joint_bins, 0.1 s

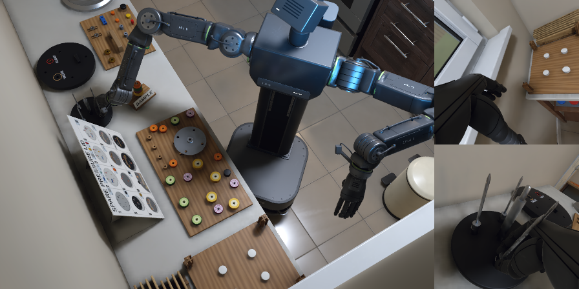R joints 41 94 -82 88 45 -56 141, 322 -690 40, 27 -10 -96, -35 -94 0, 7, tips 13 28 105, 20 47 106, 5 48 105, -9 36 47, -18 35 42. L joints 138 70 -125 123 79 -67 54, 482 278 316, 0 0 -100, -100 0 0, 81, tips 13 10 103, 18 -89 104, 3 -90 105, -11 -90 102, -24 -88 86. Torso joints 737. Base. Camera 1041 46 1515, -45 -14 -88, -33 94 2

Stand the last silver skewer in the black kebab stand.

128 129 129 129 128 127 127 0 128 122 130 129 132 130 128 129 128 128 128 128 128 128 128 128 128 128 128 128 128 128 255 128 128 128 128 128 128 128 128 128 128 128 128 128 128 128 128 128 128 128
